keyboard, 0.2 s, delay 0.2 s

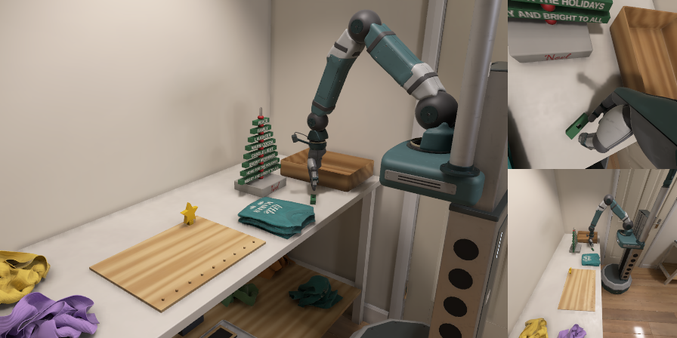R 220 564 1427, -1 78 -63, 8 63 77, 14, tips 15 26 124, 15 67 125, 7 43 74. Base. Camera 1371, 0 33 94, 100 0 0

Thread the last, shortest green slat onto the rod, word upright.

> a1 s1 i7 q15 j4
